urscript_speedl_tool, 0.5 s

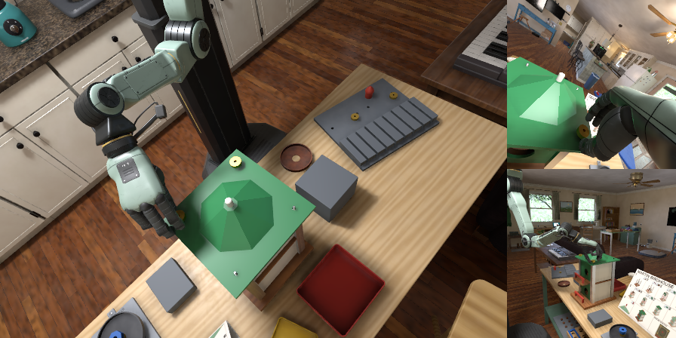R -278 567 243, 11 97 -24, 38 -26 -89, 36, tips 20 29 149, 31 84 150, 8 84 150, -13 48 79. Base. Camera 915, -15 85 51, 98 18 0

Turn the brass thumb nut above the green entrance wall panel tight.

speedl(in_tool([0.027, 0.016, 0.005, 0.00, 0.00, 0.00]), a=5)
rq_move(175)
set_thumb([0.000, 0.000, 0.000])
set_index([0.000, 0.000, 0.000])
set_middle([0.000, 0.000, 0.000])
set_ring([0.000, 0.000, 0.000])
set_base([0.000, 0.000, 0.000])
